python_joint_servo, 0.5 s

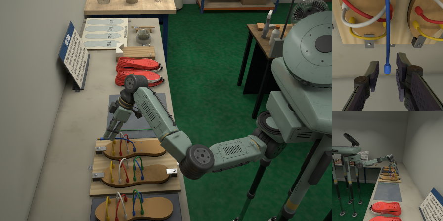R joints -29 101 71 88 -70 -102 -57, 856 -101 161, 48 16 -86, -10 99 13, 26. Torso joints 604. Base. Camera 736 752 1027, -9 -74 -66, -99 10 3
arm.servo_j([-0.508, 1.755, 1.233, 1.529, -1.215, -1.782, -1.001])
arm.gripper.move(0.026)
torso.move(0.604)
base.move(0.000, 0.000, 0.000)

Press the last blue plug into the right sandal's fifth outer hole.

arm.servo_j([-0.499, 1.728, 1.248, 1.492, -1.209, -1.762, -0.956])
